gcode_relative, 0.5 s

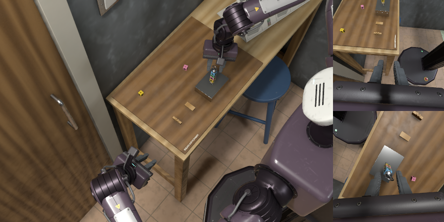R 461 -148 150, 0 14 -99, 82 57 8, 33. L 413 268 171, 0 -71 -70, -100 1 0, 22. Base. Camera 110 508 1361, 28 -31 -91, -77 -64 -2

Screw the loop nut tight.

T1 G91 G1 X0.7 Y0.9 Z1.2 A-6.9 B0.2 C30.2 S0.1
T2 G91 G1 X0.1 Y-0.1 Z0.0
